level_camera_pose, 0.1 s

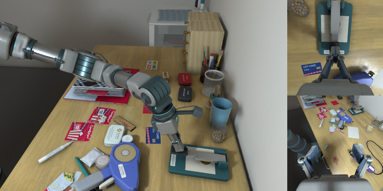R -421 374 163, 51 57 65, 82 -9 -56, 96. L 99 568 493, 35 93 -9, -20 -2 -98, 0. Camera 633, -1 59 80, 100 2 0
R395593291551557565582491444096 L525642373535593491480498402000

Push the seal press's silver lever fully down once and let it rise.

R395593291550557565582491444096 L526642373534594491480498402000
